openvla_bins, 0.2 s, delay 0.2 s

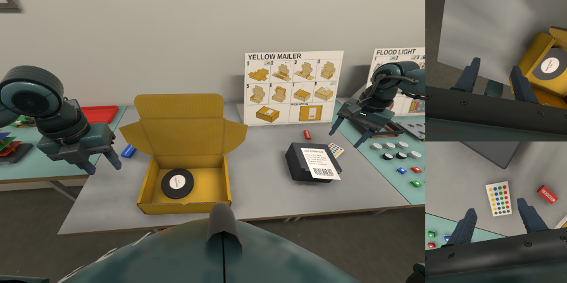R 451 -14 525, 2 72 70, -61 -55 57, 67. L -275 64 390, -1 68 74, 97 -18 17, 51. Base. Head 3 46. Camera 1261, 0 -70 -72

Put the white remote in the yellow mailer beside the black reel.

129 128 129 128 128 129 176 127 128 127 128 128 127 92 128 128 128 128 128
